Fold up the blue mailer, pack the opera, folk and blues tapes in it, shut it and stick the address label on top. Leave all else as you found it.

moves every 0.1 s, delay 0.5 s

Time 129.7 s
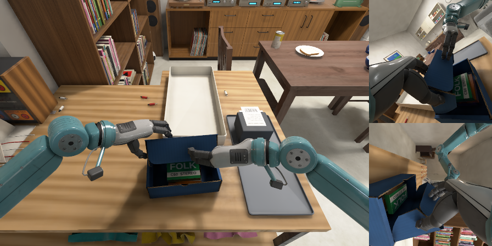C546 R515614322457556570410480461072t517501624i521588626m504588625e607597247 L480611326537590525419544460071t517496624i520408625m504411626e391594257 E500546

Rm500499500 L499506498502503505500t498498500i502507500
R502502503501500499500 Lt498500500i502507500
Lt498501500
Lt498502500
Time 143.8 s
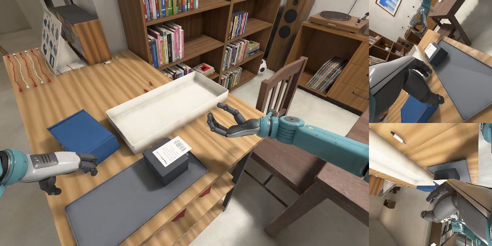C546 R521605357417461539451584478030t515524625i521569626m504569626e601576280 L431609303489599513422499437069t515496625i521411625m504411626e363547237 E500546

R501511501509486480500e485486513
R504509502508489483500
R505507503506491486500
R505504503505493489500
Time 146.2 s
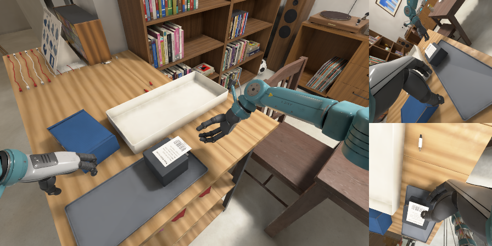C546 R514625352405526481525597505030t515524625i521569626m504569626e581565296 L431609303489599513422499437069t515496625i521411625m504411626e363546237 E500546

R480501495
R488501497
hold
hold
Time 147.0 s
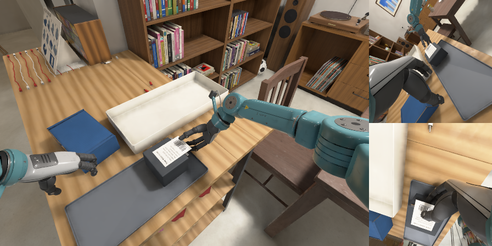C546 R500631350405526482525597505030t515524625i521569626m504569626e573569297 L431609303489599513422500437069t515496625i521411625m504411626e363547237 E500546

Ri500494500m500494500
Rt500505500i500494500m500494500
Rt500505500i500494500m500494500
Rt500505500i500494500m500493500
Rt500505499i500493499m500493499
Rt500506499i500493499m500493499
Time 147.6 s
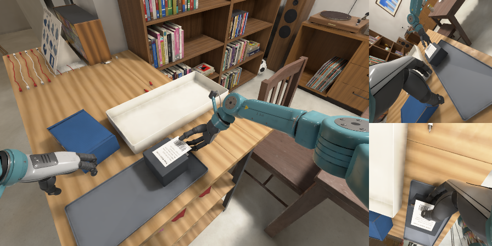C546 R500631350405526482525597505022t515528625i521565626m504565626e573569297 L431609303489599513422500437069t515496625i521411625m504411626e363546237 E500546

Rt500505500i500494500m500494500
Ri500496500m500496500
Rt499500500i500498500m500499500
Rt500505498i500497498m500498498
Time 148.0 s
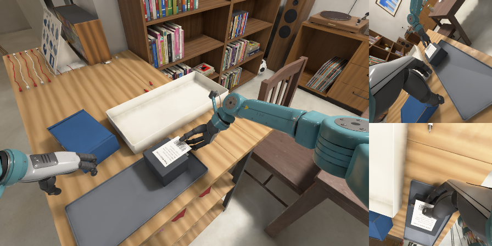C546 R500631350405526482525597505009t515534625i521558626m504558626e573569297 L431609303489599513422500437069t515496625i521411625m504411626e363546237 E500546

Rt501511496i499494497m500496497
Rt502515494i499492496m500495497
hold
R501499501i499491497m501494498
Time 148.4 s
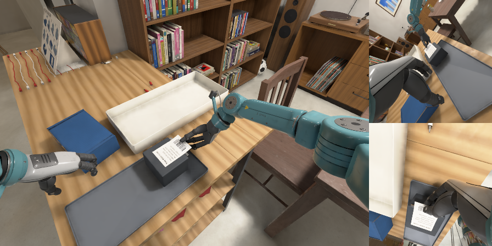C546 R500631350405526482525597505000t515538625i521552626m504552626e573569297 L431609303489599513422499437069t515496625i521411625m504411626e363546237 E500546

R502493502
R503486503i499491496
R505479503
R504474503
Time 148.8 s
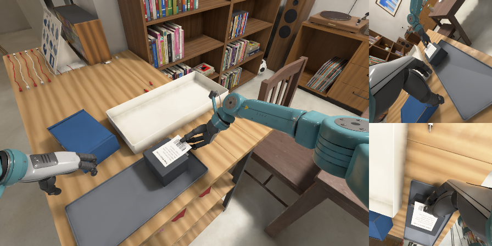C546 R500631350405526482525597505000t515539624i521550625m504552625e573569297 L431609303489599513422500437069t515496625i521411625m504411626e363546237 E500546

R505469504
R505467503
R504479502
hold
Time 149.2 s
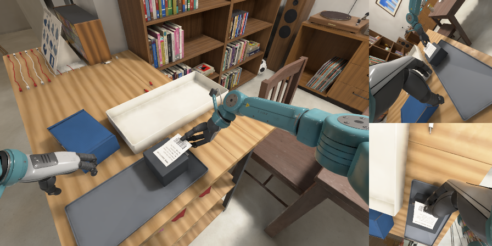C546 R501627351405526482526597505000t515539624i520550625m505551625e575566298 L431609303489599513422500437069t515496625i521411625m504411626e363546237 E500546

R500499500
hold
B499501500
B495505497
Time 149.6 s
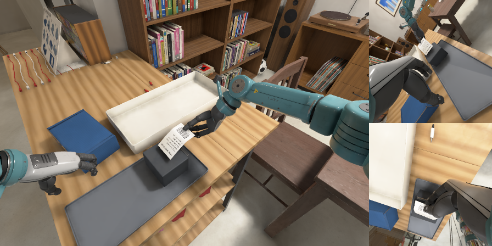C546 R503616352405526482526597505000t515540624i520550625m505551625e579560298 L431609303489599513422500437069t515496625i521411625m504411626e363546237 E500546

B488512491
B479521485
B471529480
B466535475
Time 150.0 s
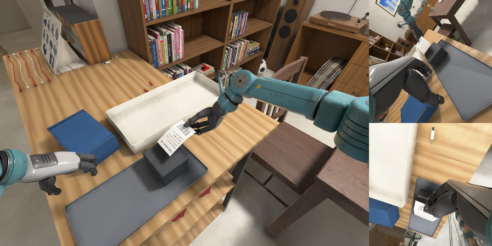C546 R503614352405526482525597505000t515540624i520550625m505551625e579559298 L431609303489599513422499437069t515496625i521411625m504411626e363546237 E500546

B461540471
B458544469
B457545469
B458544469
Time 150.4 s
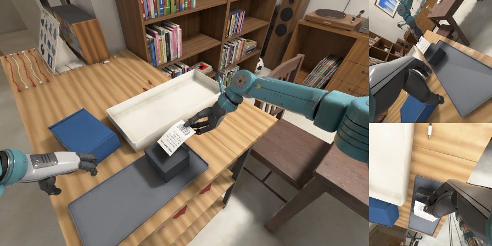C546 R503614352405526482525597505000t515540624i520550625m505551625e578559295 L431609303489599513422499437069t515496625i521411625m504411626e361547236 E500546

B460541471
R501501501 B464537474
B469532477
B476525482
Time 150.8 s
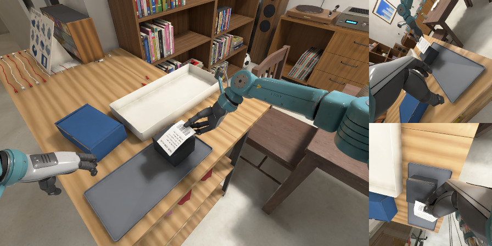C546 R503614352405526482525597505000t515540624i520550625m505551625e577559295 L431609303489599513422499437069t515496625i521411625m504411626e361547236 E500546

B484517488
B492508494
B498504496
B500511492
